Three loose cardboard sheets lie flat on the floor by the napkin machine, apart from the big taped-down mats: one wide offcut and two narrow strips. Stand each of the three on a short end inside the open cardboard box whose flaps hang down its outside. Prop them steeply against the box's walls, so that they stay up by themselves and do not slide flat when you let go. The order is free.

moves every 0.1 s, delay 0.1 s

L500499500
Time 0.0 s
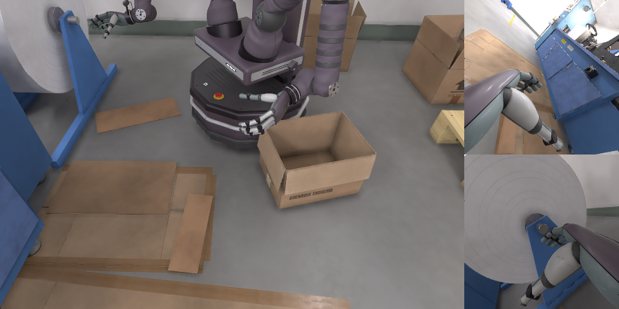C545 R340654611429540442433487573114t515476637i521609641m504609641r487610636l472611618e416551634 L507646446402519502500488599114t515524637i521391641m504391641r487390636l472389618e563549488

R500502501 L500502500
R500509501e499510500 L500509501e500510499
R500518501e499519500 L500519501e501519499
R501527500e499527500 L500526501e501527499
R500528500e499529500 L500528500e501529499
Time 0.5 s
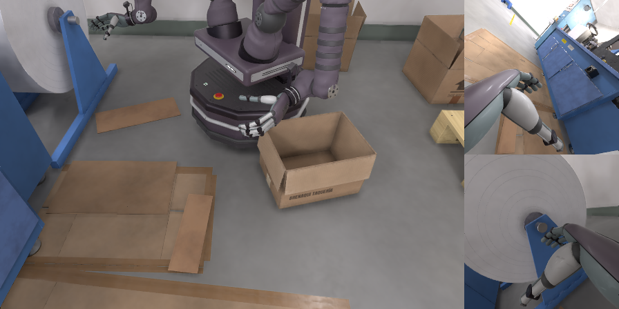C545 R340658611429540442433487573114t515476637i521609641m504609641r487610636l472611618e416556634 L507650446402519502500488599114t515524637i521391641m504391641r487390636l472389618e564554487

R500525500e501526500 L501525500e499526501
R500517501e503519501 L501517500e498519503
hold
hold
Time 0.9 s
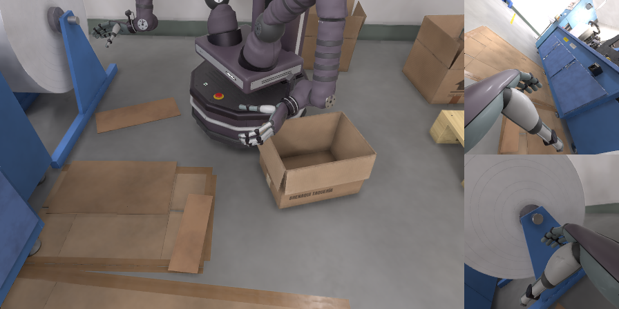C545 R340666611429540442433487573114t515476637i521609641m504609641r487610636l472611618e416563634 L507658446402519502500488599114t515524637i521391641m504391641r487390636l472389618e563561488

hold
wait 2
R500500500i499500500m500492500r500498500
Ri497500500m500463493r500475500l499490505
Ri495500500m501438470r501441483l499455506
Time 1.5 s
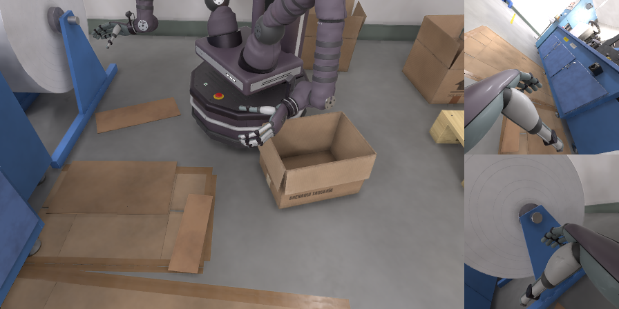C545 R340667611429540442433487573114t515476637i521609641m504607641r487610636l472611618e416563634 L507658446402519502500488599114t515524637i521391641m504391641r487390636l472389618e563561488

Ri495500500m502444450r503433452l503425481
Rm502469452r504456440l506438447
Ri499500500r502484463l505474444
Rm501497490r501497487l502498471
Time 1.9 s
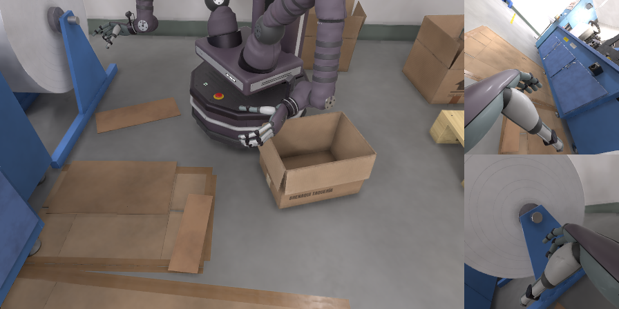C545 R340667611429540442433487573083t515475637i515609641m506537586r491533580l476529583e416563634 L507658446402519502500488599114t515524637i521391641m504391641r487390636l472389618e563561488

Rm500499497r500500493l502500492
Rl501501495
Lt513489504i501491497m500496500r500499500
Lt552458500i502480493m500483499r499491499l499498499
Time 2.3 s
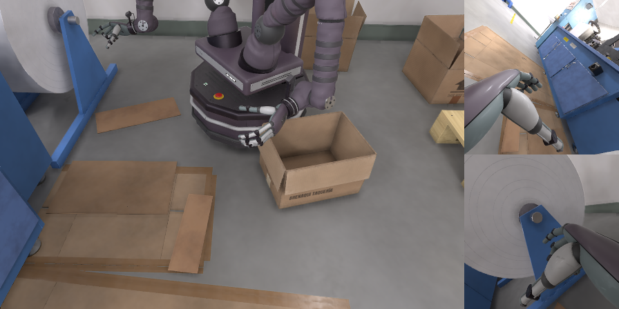C545 R340667611429540442433487573082t515475637i515609641m506535580r491532571l478531564e416563634 L507658446402519502500488599114t516524638i521390640m504390641r487390636l472389618e563561488

Lt569421481i504463481m500461493r498474494l496492495
Lt547397456i504469481m500455485r496459482l492483487
Lt498404447i503480485m500466482r496470484l490481484
Lt475441466i502490490m500482486r497483487l491483483
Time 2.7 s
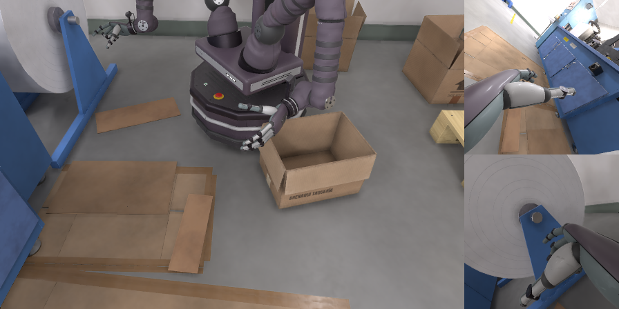C545 R340667611429540442433487573082t515475637i515609641m506535580r491532570l478532563e416563634 L507658446402519502500488599062t592425607i526351621m504343629r484353624l466378611e563561488

Lt480477487i501492492m500492491r498491492l495493492
Lt490495500i501500500m500508506r499496496l498498498
Lt492506510i502513512m501566528r501525517l500506505
Lt486515517i503530523m501623499r506595520l506554519
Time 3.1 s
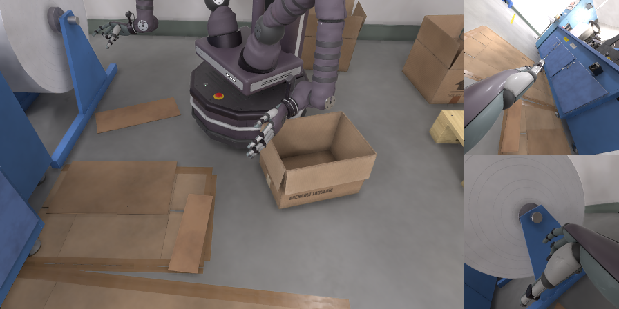C545 R340667611429540442433487573082t515475637i515609641m506535580r491532570l478532563e416563634 L507658446402519502500488599032t567386585i527343613m504335621r482341614l460369603e563561488

Lt478521516i502533521m501613443r509624470l515596493
Lt476517510m502559428r507587427l517585447
Lt485511505i500510505r503527435l510538440
Lt493503501i500503502l503503465
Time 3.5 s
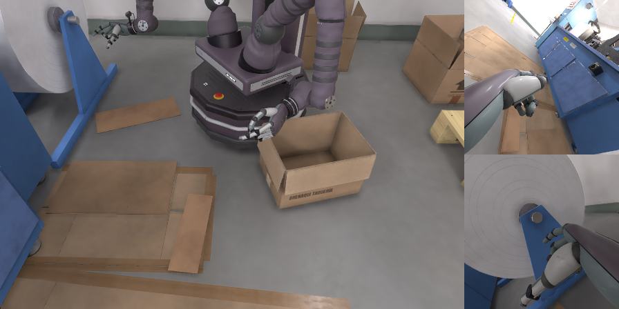C545 R340667611429540442433487573082t515475637i515609641m506535580r491532570l478532563e416563634 L507658446402519502500488599000t541406605i530379638m505469584r491472590l475467592e563561488

Lt499502500m500499492r500499493l501498490
R501500500t500505502i500494500 L500500500m500498494l501499496
R503502496501498501500t500511502i500488500 L498502497499501499500t500502500
R506507490503496503500t500511502i500488500 L494505493497503497500
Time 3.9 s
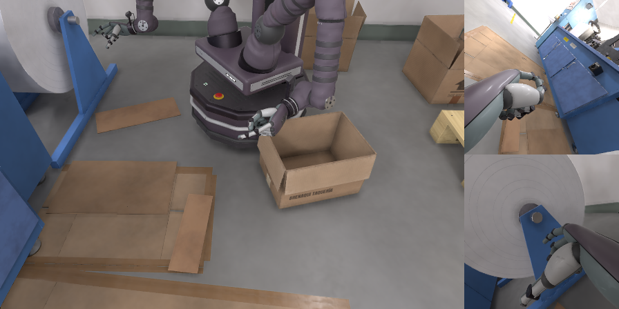C545 R340667611429540442433487573080t515477638i515607641m506535580r491532570l478532563e416563634 L507658446402519502500488599000t535410606i530382640m506469568r491471562l479470557e563561488

R510515479506492506500t500513500i500488500 L488511484495506493500
R515524468509488509500t500512500i500488500 L482517477493509490500
R518529461511485511500t500510499i500488496 L478521471492511488500
R520531458511484512500t500510492i500488489 L477523470491512487500
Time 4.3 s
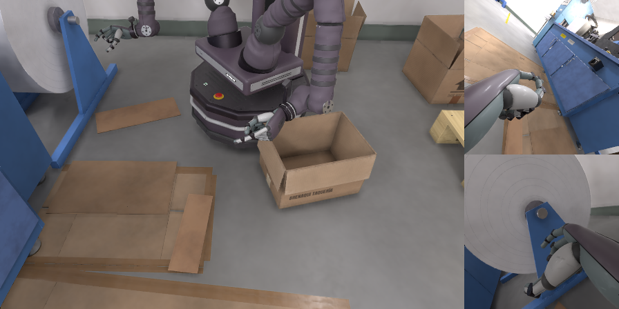C545 R344672604432540438428477565051t515496640i515588640m506535580r491532570l478532563e409572629 L503663441404526508507493600000t534411606i530382640m506468567r491471561l479470557e562564483

R520531458511484512500t500511485i500487483 L476523469491512486500
R520532457511484512500t500510484i500495492 L476523469491511486500
R520532457512484512500i500496494 L476523469491511486500
R520531457512483512500t500505499i501496499m500500499r500500499l500500499 L476523470490511487500
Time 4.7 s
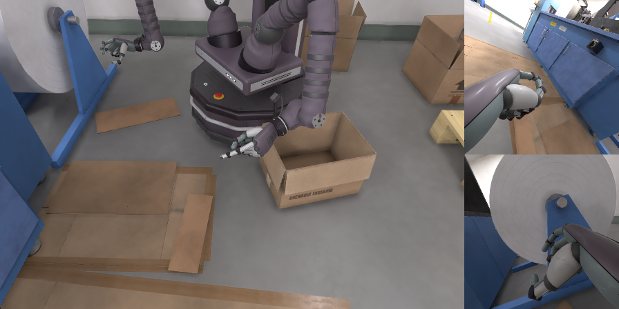C545 R351683589439540432422459547030t516510624i515574626m506535580r491532570l478532563e401586619 L495672431411542518520501598000t534411606i530382640m506468567r491471561l479470557e557570477

R520531458512483511500t499500500i500498497r500499500l500499500 L476523471490512487500
R519530459512483511500t500503499i500499499r500500499l500500499 L475524471491512487500
R519530459512483510500t500499498i500501499r500500501l500500501 L475524472491512486500
R518529459512483510500t500499499i500501500m500500501e500532462 L474524474490511487500
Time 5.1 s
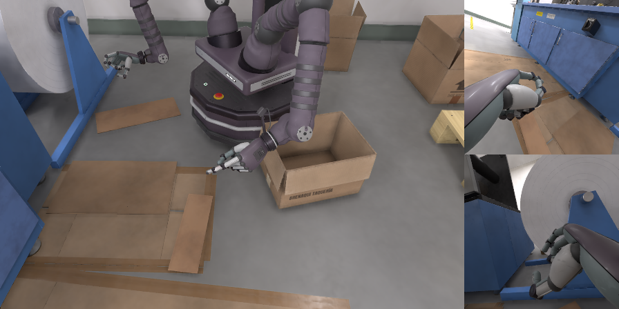C545 R357694574447543427421444524025t515513622i515571623m506535579r491532570l478532562e397599608 L488681421421557525534507594000t534411606i530382640m506468567r491471561l479470557e551576471

R518528460512483509500e503527462 L473524476490512487500
R518528460513483509500e505524464 L473525478490512488500
R518527461513483508500e506520469 L472526481490512488500
R518526462514483508500e508517470 L472527483489512488500
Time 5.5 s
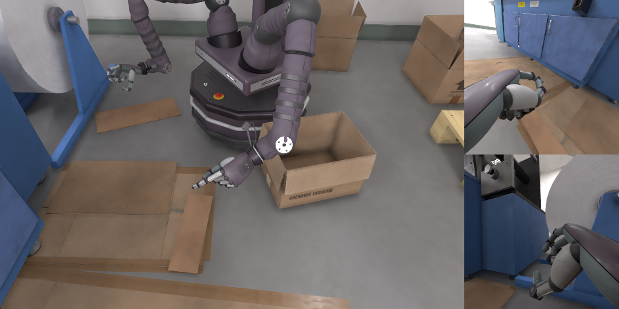C545 R364704561457549424425434500027t515511622i515572622m506535580r491532571l478532563e399607596 L479690413434570528549511587000t534411606i530382640m506468567r491471561l479470557e543583465

R518525462514483507500e510513469 L470527486489513489500
R517525462514483506500e512511469 L470528488489513489500
R517524463514482506500e513509470 L469528491489513490500
R516524464514482505500e514506471 L469529494489513490500
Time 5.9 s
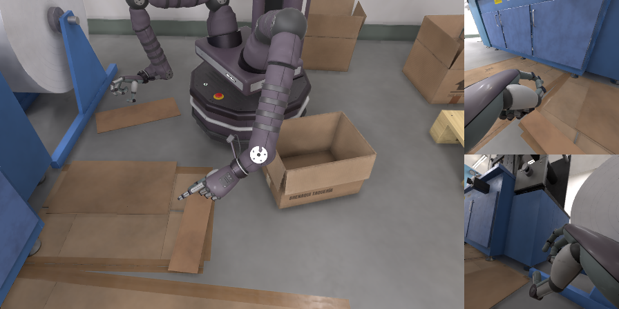C545 R370712549466556425432430478027t515511622i515572622m506535580r491532571l478532563e401610589 L471699409446580528561514578000t534411606i530382640m506468567r491471561l479470557e536588462

R516523464514483505500e516505470 L468529497489514490500
R516523464515483505500e516503472 L467530500489514491500
R516522464515483505500e517501473 L466531503489514491500
R516521465515483504500e517501475 L466531506488514492500
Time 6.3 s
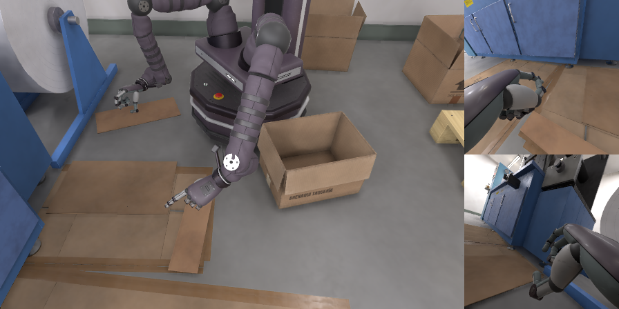C545 R375721537477567429443432454027t515511622i515572622m506535580r491532571l478532563e406613579 L461710407460588525574515565000t534411606i530382640m506468567r491471561l479470557e526596460

R516521465515483504500e519500474 L465532509488515493500
R516521466515483503500e520501474 L465533511488515493500
R516521466516483504500 L465533514489515494500
R516520466516483503500 L464533516489515494500
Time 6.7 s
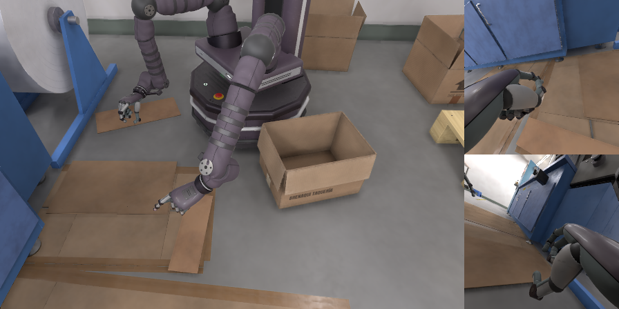C545 R382730524488579440460441430027t515511622i515572622m506535580r491532571l478532563e414613568 L449723410473595518587515548000t534411606i530382640m506468567r491471561l479470557e513607459

R516520465516483503500 L464533518489516494500
R515520465515483503500 L464534518489516494500
R516521465515483504500 L464534519489516494500
R516521466515484504500 L465534519489515494500
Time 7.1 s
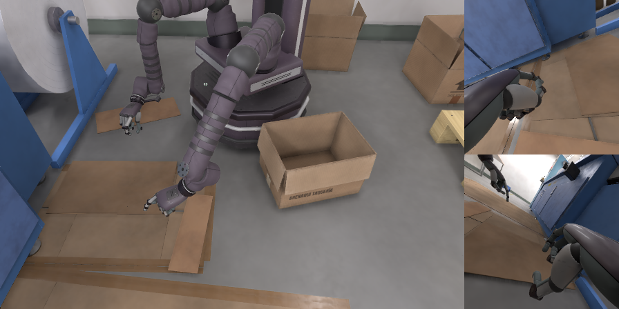C545 R387736515495587452475452416027t515511622i515572622m506535580r491532571l478532563e419613562 L439733414482598511594514531000t534411606i530382640m506468567r491471561l479470557e505614460

R515518468514485504500e522508480 L467531517489514495500
R513516472513486503500e521509482 L471527515490513495500
R510512478510489502500e515509487 L478520512493510497500
R507509486507493501500 L485513509495507498500
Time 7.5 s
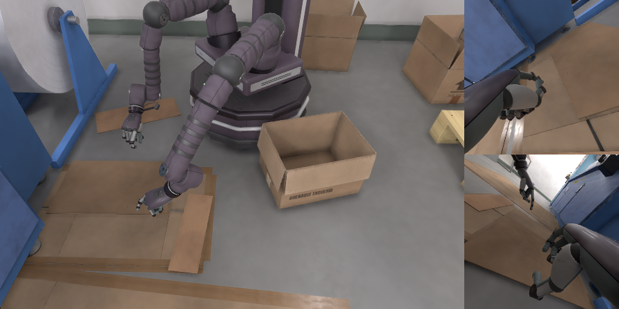C545 R392744505499594466493466406027t515511622i515572622m506535580r491532571l478532563e426616556 L429745419489599502599510514000t534411606i530382640m506468567r491471561l479470557e495623464

R504504493 L493506504
R502501497 L496502502
hold
hold
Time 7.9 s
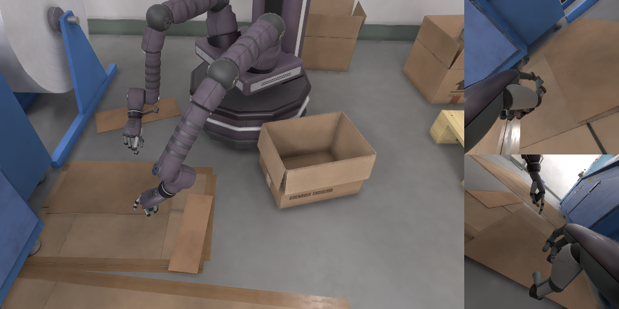C545 R394746501500596473499473404027t515511622i515572622m506535580r491532571l478532563e428617554 L425748421491600498599509507000t534411606i530382640m506468567r491471561l479470557e491626466

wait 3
L501498500
hold
R500498500
hold
L500498501
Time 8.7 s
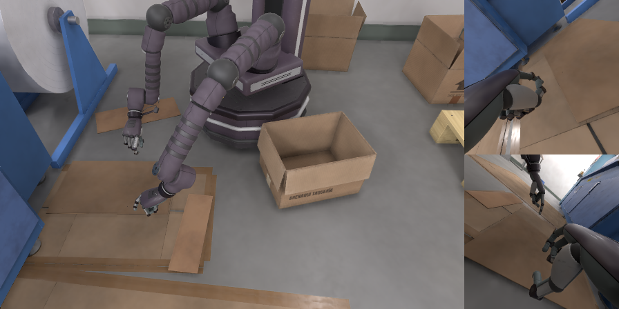C545 R394746501500596472499472404027t515511622i515572622m506535580r491532571l478532563e428617554 L425748421491600498599509507000t534411606i530382640m506468567r491471561l479470557e492626466

hold
hold
R501504501 L501503501
R503511502 L502508501
R505524504500499501500 L504519503
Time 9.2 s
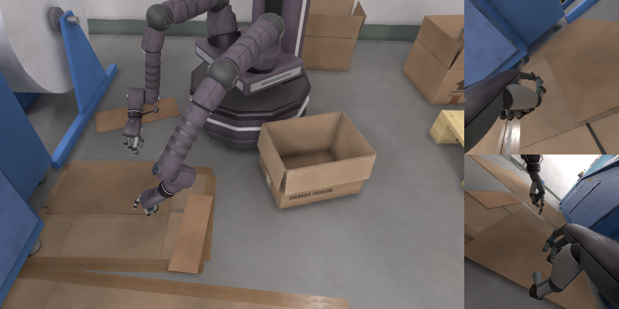C545 R394746501500596472499472404027t515511622i515572622m506535580r491532571l478532563e428618554 L425749422491600498599509507000t534411606i530382640m506468567r491471561l479470557e492627466

R506534505 L506528504
R507539506 L507532505500499499500
R506536505 L507531504
R505527503 L505523503
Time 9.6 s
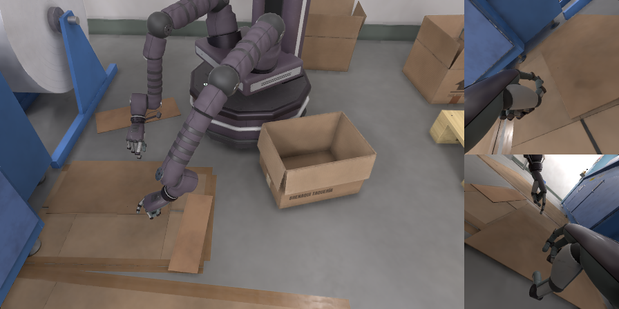C545 R396757503500596473500473404027t515511622i515572622m506535580r491532571l478532563e428629554 L427758423492600499599508508000t534411606i530382640m506468567r491471561l479470557e492636466

R503518503e501520501 L503516503
R502509501e503512499
R501504501 L501503501
hold
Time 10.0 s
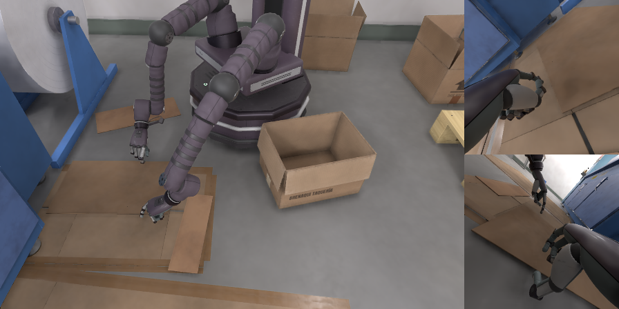C545 R397764503500596473500473404027t515511622i515572622m506535580r491532571l478532563e428633554 L428763424492600499599508508000t534411606i530382640m506468567r491471561l479470557e492640467

hold
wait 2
R500501500 L500500500
R500504500 L500503500
R500506500 L500505500
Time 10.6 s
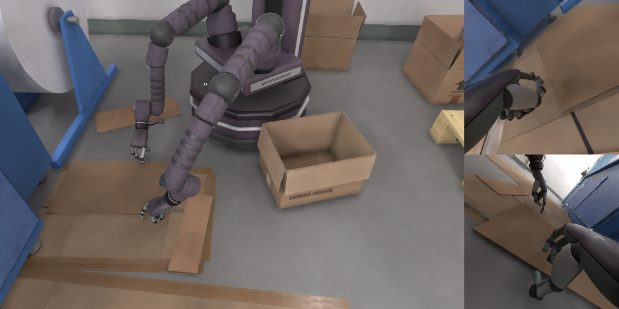C545 R397764503500596472500472404027t515511622i515572622m506535580r491532571l478532563e428634554 L428764424492600499599508508000t534411606i530382640m506468567r491471561l479470557e492640467

R500507500 L500506501
R500507500 L500506500
R500507501 L500506500
R500506500 L500506500
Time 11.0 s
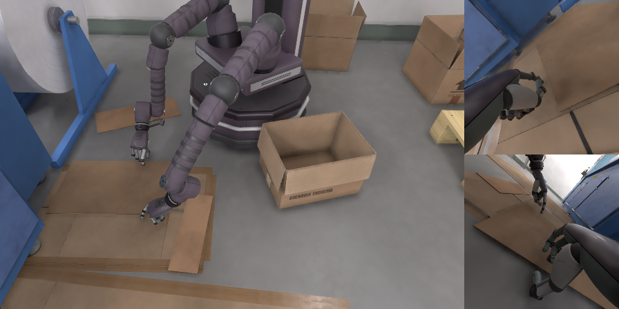C545 R397767503500596473500473404027t515511622i515572622m506535580r491532571l478532563e428637555 L428766424492600499599508508000t534411606i530382640m506468567r491471561l479470557e492643468

R500506500 L501507500
R501498500 L500498501i499501500
hold
hold
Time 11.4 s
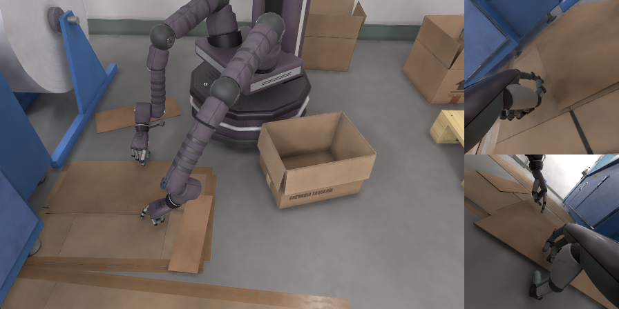C545 R397768503499596473500473404027t515512622i515572622m506535580r491532571l478532563e428637555 L428767423491600499599509508000t534411606i531381640m506468567r491471561l479470557e493644468

L500498501i499502501
hold
hold
R500500500
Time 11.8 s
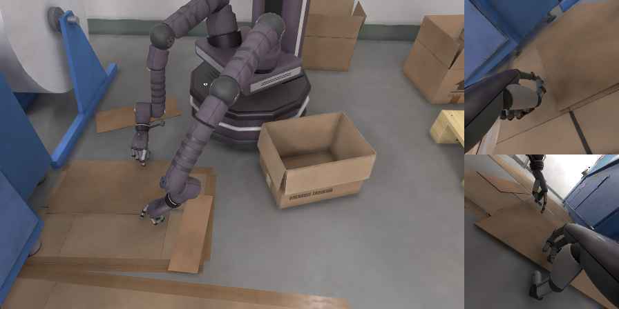C545 R397767503500596473500473404027t515511622i515572622m506535580r491532571l478532563e428637555 L428766424492600499599509508000t534411606i529382640m506468567r491471561l479470557e492643468

R500502500
R500505500
R500506500
R500499500 L500499500
hold
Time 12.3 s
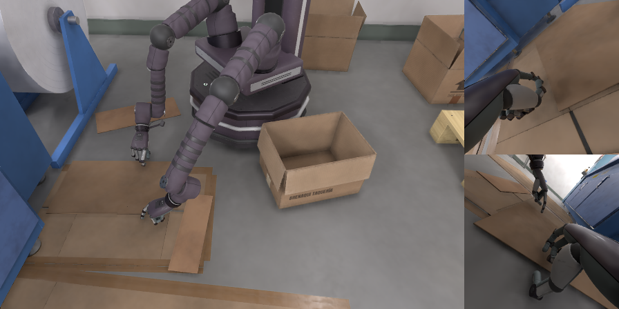C545 R397768503499596473500473404027t516512622i515572622m506535580r491532571l478532563e428637555 L428766424492600499599508508000t534411606i529382640m506468567r491471561l479470557e492643468

Li500502501
hold
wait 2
R500499499
R500499497t499500500
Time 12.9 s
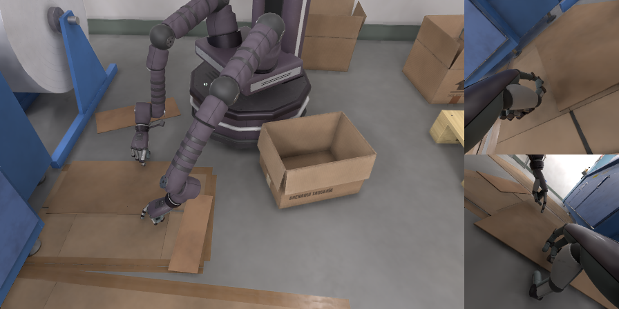C545 R397768503500596473500473404027t515511622i515572622m506535580r491532571l478532563e428637555 L428766424492600499599508508000t534411606i529383640m506468567r491471561l479470557e492643468

R500499494
R500499493 Li500501500
R501499492t501500500
R501499493
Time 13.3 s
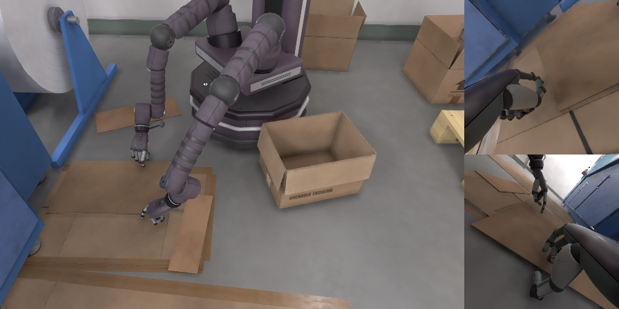C545 R397768501500596473500473404027t515512622i515572622m506535580r491532571l478532563e428637555 L428766424492600499599508508000t534411606i530383640m506468567r491471561l479470557e492643468

R501499492
R500499493
R500499492
R500499493
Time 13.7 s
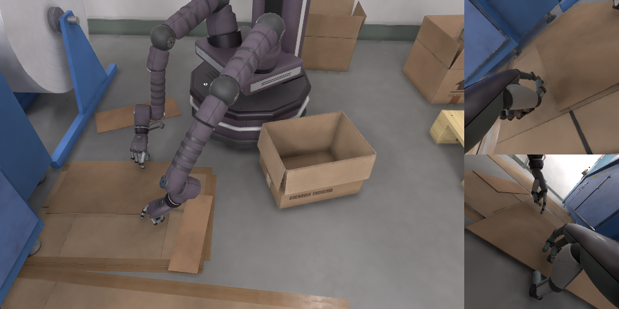C545 R397767499500596473500473404027t515511622i515572622m506535580r491532571l478532563e429638555 L428766424492600499599508508000t534411606i530383640m506468567r491471561l479470557e492643468

R500499492
R500499492
R500499492t499500500
R500499492
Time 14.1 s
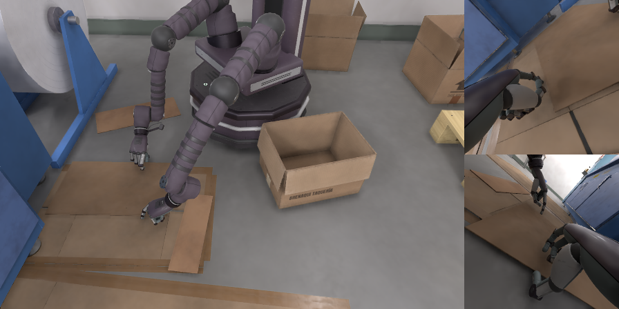C545 R397767496500596473500473404028t515511622i515572622m506535580r491532571l478532563e429638555 L428766424492600499599508508000t534411606i530383640m506468567r491471561l479470557e492643468

R499499492
R499499492t499501500
R500499500
hold
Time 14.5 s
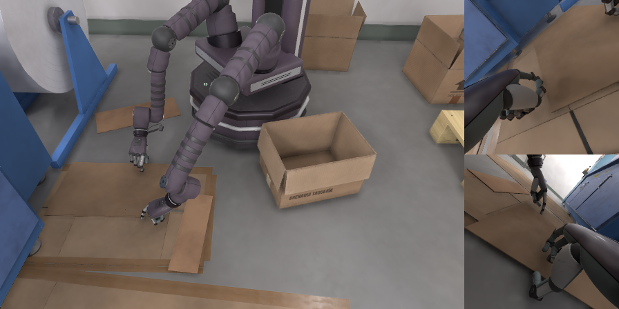C545 R397767495500596473500473404028t515511622i515572622m506535580r491532571l478532563e429639554 L428766423492600498599508508000t534411606i528382640m506468567r491471561l479470557e492643468

hold
Rt500501500
Li502501501
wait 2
R500499498 L500500501
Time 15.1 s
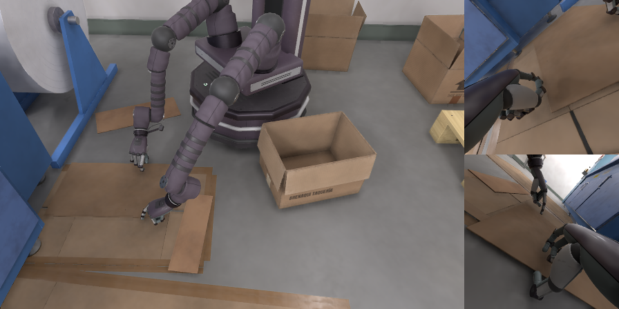C545 R397767495500596472500472404027t514512622i515572622m506535580r491532571l478532563e429639555 L428766423492600499599509508000t534411606i529383641m506468567r491471561l479470557e492643468

R500499495 L500501501i502500500
R500497494 L500502501i502500499
R500495495 Li503499499
R500489497t500501499 Li503500500
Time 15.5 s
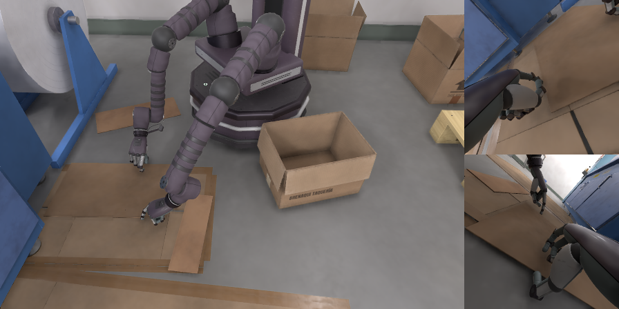C545 R397767494500596473500473404028t514511622i515572622m506535580r491532571l478532563e429639554 L428767423491600498599509509000t534411606i529382640m506468567r491471561l479470557e492644468

R500482497 Li503501500
R500474496t501501499
R501467495
R501458492
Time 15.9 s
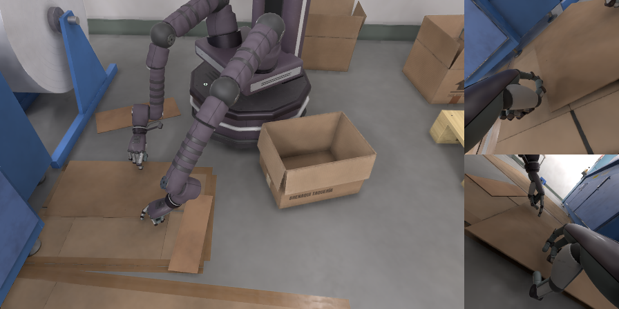C545 R397761494499596473500473404028t515511622i515572622m506535580r491532571l478532563e429632553 L428767423491600498599509509000t534411606i529382640m506468567r491471561l479470557e493644468

R501451490e505457495 Li503502501
R501446486e508453495
R501444482t500502499e508454497
R501445479e510457498
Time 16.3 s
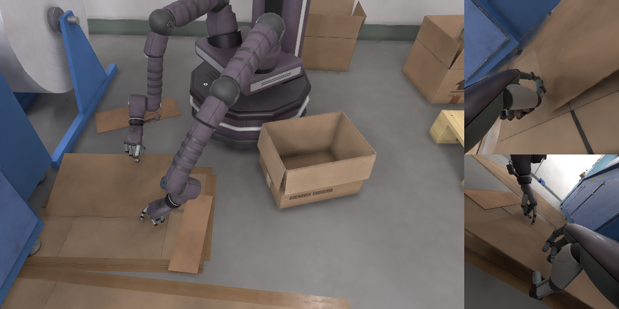C545 R397747491499596472500472404027t515511622i515572622m506535580r491532571l478532563e430621552 L428767423491600498599509509000t534411606i529382640m506468567r491471561l479470557e493644468

R501446476
R501448472 Li504502501
R501449469
R501452466
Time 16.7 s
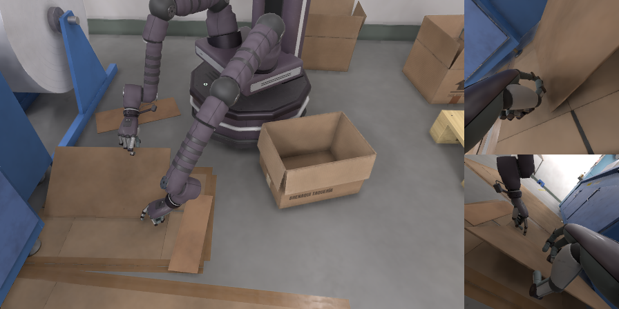C545 R397727482499596473500473404026t515512621i515572622m506535580r491532571l478532563e434604552 L428767423491600498599509509000t534411606i529382640m506468567r491471561l479470557e493644468

R501454464t499500500e508478501
R501457461e509483500
R502459458e508488499
R501462456e506494499
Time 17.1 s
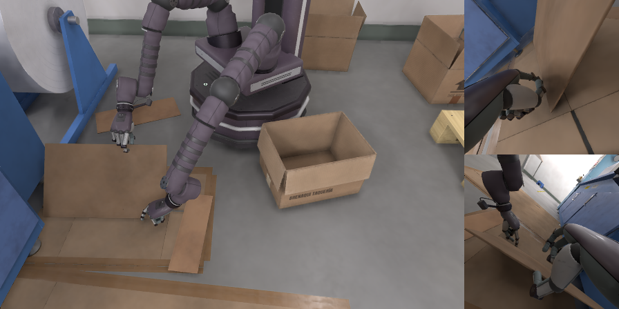C545 R397713470500596473500473404027t514512622i515572622m506535580r491532571l478532563e437597553 L428767423491600498599509510000t534411606i529382640m506468567r491471561l479470557e493644468

R501465454t501500500
R501468452 Li505503500
R501471451
R502475449
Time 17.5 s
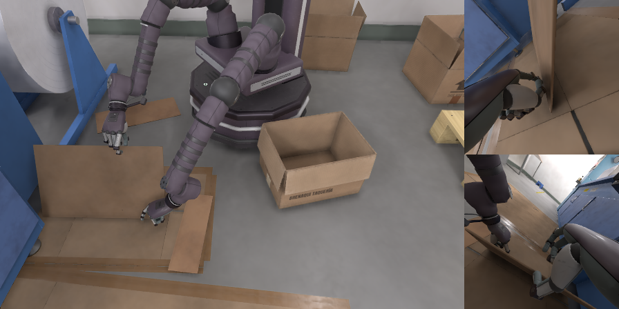C545 R397703457500596473500473404027t515512622i515572622m506535580r491532571l478532563e437596553 L428767423491600498599509510000t534411606i529382640m506468567r491471561l479470557e493644468

R501478448
R500481451
R498484458 Li502503501
R499489468 Li501503501
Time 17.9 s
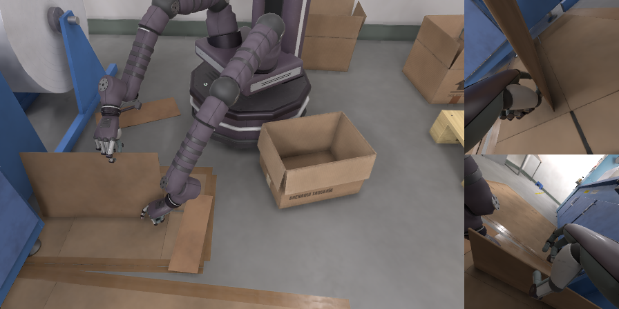C545 R397696440500596473500473404027t515512622i515572622m506535580r491532571l478532563e437604550 L427767423491600498599509509000t534411606i532383640m506468567r491471561l479470557e493644468

R500493478 Li500503501
R501496487 L500498498t500500499i499502501
L500493491500500500500
L499481481502498502500i499502501
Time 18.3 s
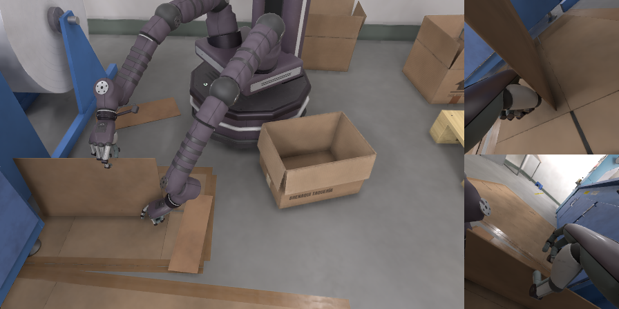C545 R397694433500596473500473404027t515512622i515572622m506535580r491532571l478532563e438614548 L427766423491600499599509508000t534411605i532383640m506468567r491471561l479470557e492644468

L498464470505494506500i498501501
L497453466507491509500i498498500
L497450467508489511500t500500501
L496458475508490510500
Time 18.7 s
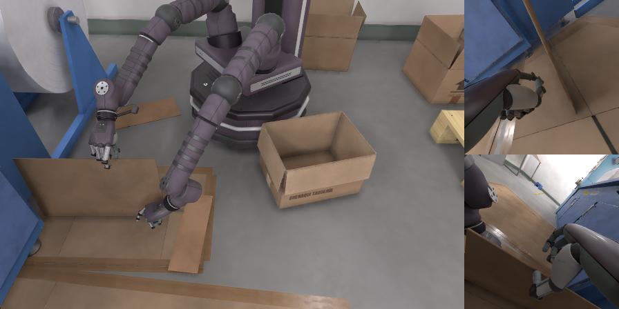C545 R397694432500596473500473404027t515512622i515572622m506535580r491532571l478532563e438615548 L426754413483598504597516518000t534411605i530383641m506468567r491471561l479470557e495640466

L497468482506493508500
L498481491504496505500
L499490496
L500496499500499501500
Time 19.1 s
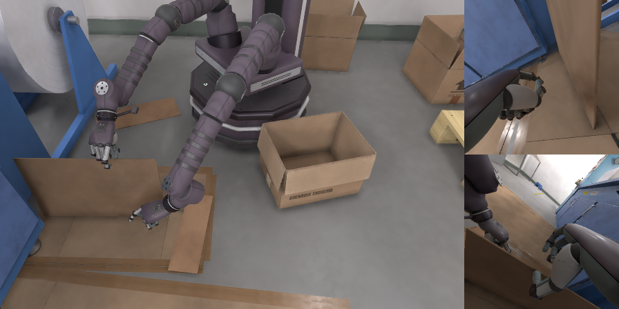C545 R397694432500596473500473404027t515512622i515572622m506535580r491532571l478532563e438615548 L425746409476597509594522525000t534411606i530383641m506468567r491471561l479470557e498638464

hold
hold
hold
hold
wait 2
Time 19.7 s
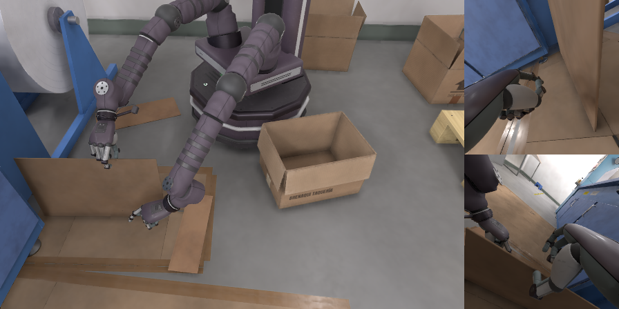C545 R397694432500596472500472404027t515512622i515572622m506535580r491532571l478532563e438615548 L425745408475597508594522525000t534411606i530383641m506468567r491471561l479470557e498637464

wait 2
Lt500510511i499501499m500501506
Lt496542532i497504500m499499529r500499501
Lt489575536i495506500m500465563r500498505l500499502
Lt484594517i496506500m501430561r500499505l499499504
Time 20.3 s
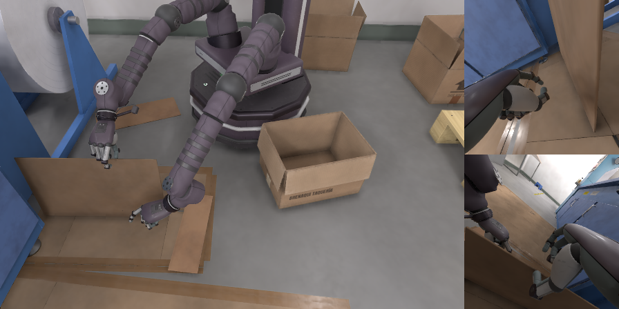C545 R397694432500596472500472404027t515512622i515572622m506535580r491532571l478532563e438615548 L425746408475597508594522525013t530454639i526387641m505464606r491470563l479470557e498637464

Lt486563502r500499506l499499505
Lt491535493i499501500r500498504l499499504
Lt496514495m500482500r500498503
hold
